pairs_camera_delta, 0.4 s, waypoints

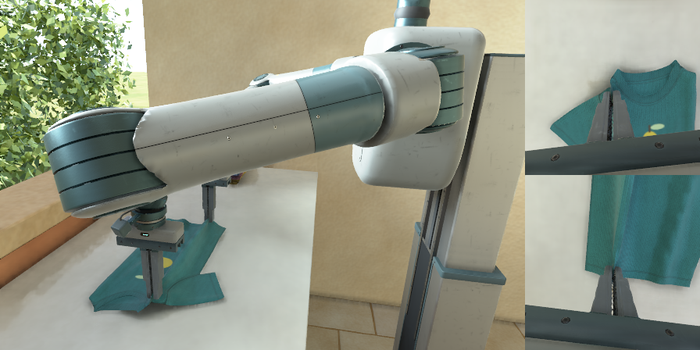R -171 136 1139, -4 95 32, -98 -9 16, 4. L -237 255 777, -4 95 32, -98 -9 15, 4. Base. Camera 1339, 3 -95 -32

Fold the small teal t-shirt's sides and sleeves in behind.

R: position x=-9 y=-36 z=-9 rotation rx=+0.0 ry=+0.0 rz=-0.1 grip=+1 | L: position x=-10 y=-36 z=-11 rotation rx=-0.1 ry=+0.0 rz=-0.1 | base forward=+0 left=+0 turn_left=+0.0
